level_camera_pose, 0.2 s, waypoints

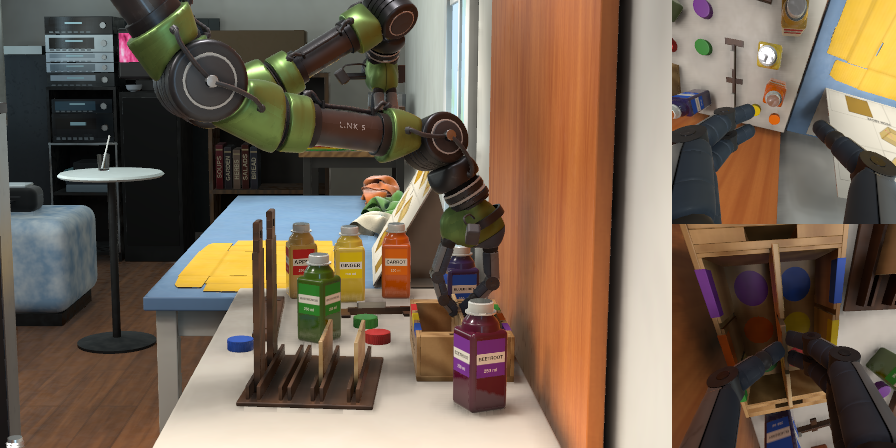R 174 345 1484, -14 99 1, -99 -14 2, 0, tips 0 -7 145, 12 9 147, -12 8 147. L 80 144 1909, 0 100 0, -15 0 99, 60, tips 0 39 146, 12 -38 147, -12 -38 147. Base. Camera 425, 0 15 99, 100 0 0
R544586621486599501401486502000t500500500i500500500m500500500 L520536727500600500485500599060t500500500i500500500m500500500 B500500500

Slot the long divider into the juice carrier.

R544588621486599501401486502000t500528482i500476487m500476487 Lt500500499
